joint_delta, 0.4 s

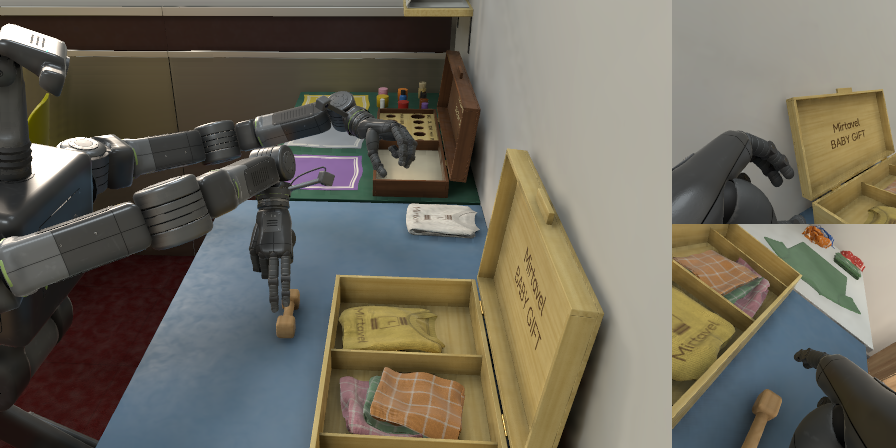R joints 114 -19 -105 60 -83 114 -19, 485 84 889, 7 1 -100, 4 -100 0, 96, tips 13 -27 116, 24 132 109, 4 138 115, -10 40 66, -21 39 60. L joints 86 52 -55 57 135 -55 -31, 679 318 1030, 22 -74 -63, -79 25 -57, 37, tips 15 -21 124, 24 -73 125, 6 -73 125, -10 -41 66, -21 -39 60. Torso joints 183. Base. Camera 671 -940 1561, -8 88 -47, 100 8 -1

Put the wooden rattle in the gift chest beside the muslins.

R436492515484436501508500t500500500i500500500m500500500r500500500l500500500 L500500500500500500500501t500500500i500500500r500501500l500500499 B500500500
